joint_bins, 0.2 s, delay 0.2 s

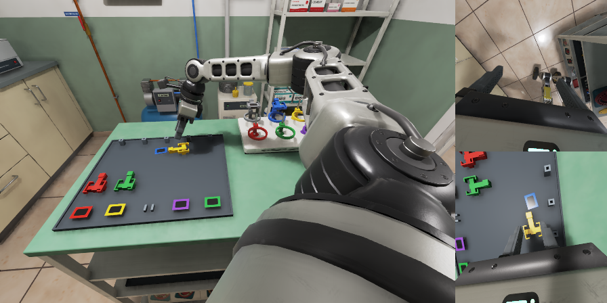R joints 102 70 -109 83 110 -61 -37, 516 -391 946, 30 30 -90, 70 -71 0, 36. L joints -30 124 33 98 118 -84 25, 421 358 1068, 0 0 -100, 0 -100 0, 110. Torso joints 401. Base. Head -55 40. Camera 89 -70 1284, 44 -63 -64, -82 -57 0

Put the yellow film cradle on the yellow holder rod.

124 125 128 126 128 131 127 84 128 128 128 128 128 128 128 255 128 128 128 128 128 128
